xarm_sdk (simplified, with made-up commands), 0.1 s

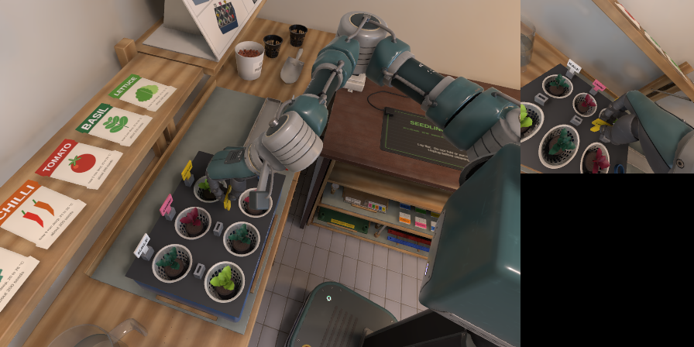R 477 62 206, 3 0 -100, 98 21 3, 0, tips 15 40 124, 25 52 125, 6 54 125, -10 43 56, -22 42 51. Base. Camera 277 320 731, 26 -53 -81, -87 -50 5
arm.set_servo_cartesian([477.1, 61.9, 206.1, 178.4, 0.6, 101.9])
arm.set_gripper_position(0)
arm.move_thumb(14.8, 39.8, 124.1)
arm.move_index(24.6, 52.2, 125.4)
arm.move_middle(6.4, 54.4, 124.9)
arm.move_ring(-10.4, 43.2, 55.6)
arm.move_little(-22.1, 42.1, 51.0)
base.move(0.0, 0.0, 0.0)

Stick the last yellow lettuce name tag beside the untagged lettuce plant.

arm.set_servo_cartesian([469.3, 115.6, 207.8, 178.4, 0.5, 102.0])
arm.move_thumb(17.7, 60.3, 115.4)
arm.move_index(20.6, 41.6, 120.6)
arm.move_middle(5.5, 44.4, 119.9)
arm.move_ring(-10.6, 43.6, 55.3)
arm.move_little(-21.4, 41.2, 50.8)
base.move(-0.2, 0.1, 0.0)
